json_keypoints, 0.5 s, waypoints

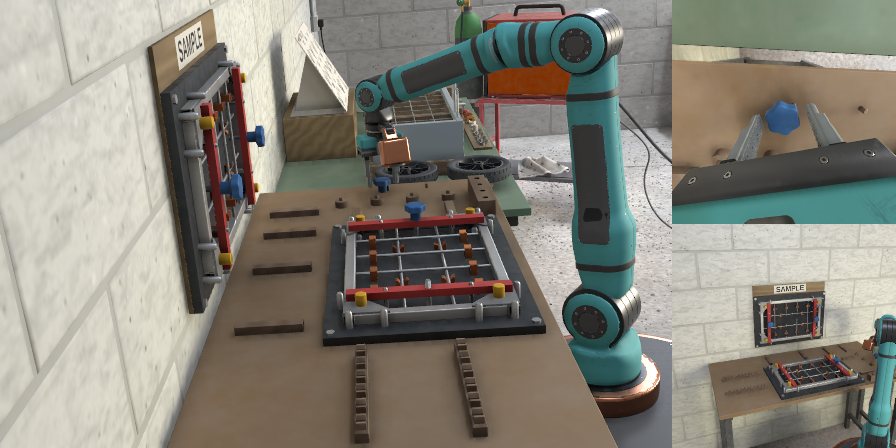R 559 -297 31, -1 0 -100, -93 -36 0, 60. Camera 380 1728 663, 14 -93 -34, -99 -12 -8
{"arm": {"points": [559.2, -296.8, 150.7, 595.7, -282.3, 30.5, 521.5, -311.1, 30.9]}}

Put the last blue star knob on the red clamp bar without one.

{"arm": {"points": [559.9, -297.1, 155.2, 582.2, -287.8, 35.1, 536.0, -305.7, 35.3]}}
